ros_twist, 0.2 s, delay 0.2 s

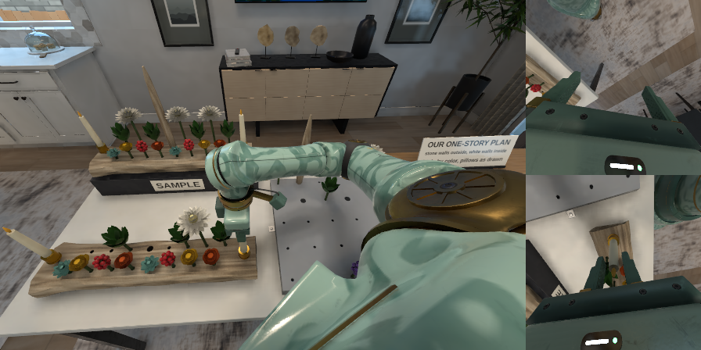R 331 -196 162, 0 0 -100, -77 64 0, 30. L 326 424 309, 0 0 -100, 0 100 0, 110. Base. Head -43 44. Camera 106 -56 605, 52 -49 -70, -68 -73 0

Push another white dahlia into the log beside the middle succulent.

right_twist: {linear: {x: -0.004, y: -0.021, z: 0.206}, angular: {x: 0.00, y: 0.00, z: 0.00}}
right_gripper: {position: 0.030}
left_twist: {linear: {x: 0.000, y: 0.000, z: 0.000}, angular: {x: 0.00, y: 0.00, z: 0.00}}
left_gripper: {position: 0.110}
cmd_vel: {linear: {x: 0.000, y: 0.000}, angular: {z: 0.00}}
head: {pan: 0.00, tilt: 0.00}
